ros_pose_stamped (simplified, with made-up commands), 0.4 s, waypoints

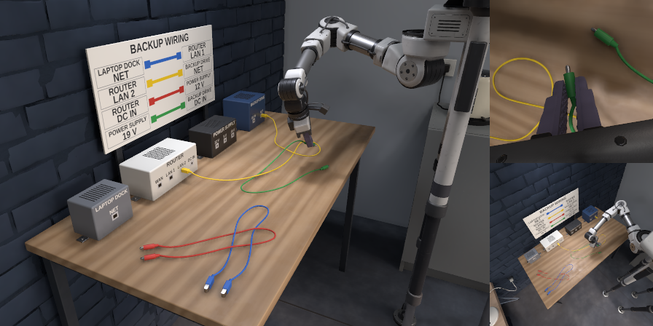R 537 96 90, -18 -41 -89, -39 86 -32, 11. Base. Camera 158 1284 597, 42 -80 -43, -89 -46 -1
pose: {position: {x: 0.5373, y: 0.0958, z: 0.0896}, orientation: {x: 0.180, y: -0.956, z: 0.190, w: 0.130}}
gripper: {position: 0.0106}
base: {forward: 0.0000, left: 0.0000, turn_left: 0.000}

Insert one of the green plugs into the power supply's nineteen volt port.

pose: {position: {x: 0.5689, y: 0.0894, z: 0.1272}, orientation: {x: -0.059, y: -0.981, z: 0.182, w: 0.027}}
gripper: {position: 0.0000}
